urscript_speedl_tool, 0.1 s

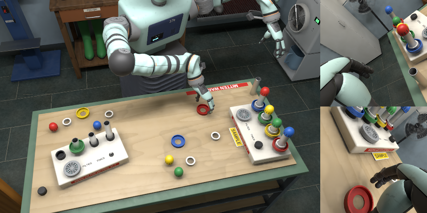R 186 901 717, 0 100 0, 60 0 -80, 65, tips 13 1 105, 20 78 106, 6 78 105. L 456 734 884, 0 100 0, -53 0 85, 81, tips 13 10 103, 18 -89 104, 3 -90 105. Base. Camera 1806, 0 79 62, 100 0 0

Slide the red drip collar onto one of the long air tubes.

speedl(in_tool([0.002, -0.002, 0.047, 0.00, 0.00, 0.00]), a=5) # right
rq_move(55) # right
set_thumb([0.004, 0.019, 0.000]) # right
set_index([0.000, -0.011, 0.000]) # right
set_middle([0.000, -0.016, 0.000]) # right
speedl(in_tool([0.000, 0.000, 0.000, 0.00, 0.00, 0.00]), a=5) # left
rq_move(0) # left
set_thumb([0.000, 0.000, 0.000]) # left
set_index([0.000, 0.000, 0.000]) # left
set_middle([0.000, 0.000, 0.000]) # left
set_base([0.000, 0.000, 0.00])
